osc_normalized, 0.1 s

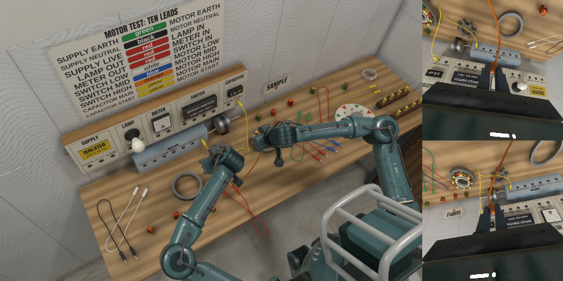R 546 -38 300, 58 -2 -82, 0 100 -2, 11. L 552 154 305, 58 1 -81, 1 100 2, 12. Base. Camera 37 435 1288, 49 -27 -83, -49 -87 -1

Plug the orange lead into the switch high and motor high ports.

[0.000, 0.000, 0.000, 0.000, 0.000, 0.000, 0.99, 0.000, 0.000, 0.000, 0.000, 0.000, 0.000, 1.00, 0.145, -0.003, -0.003]
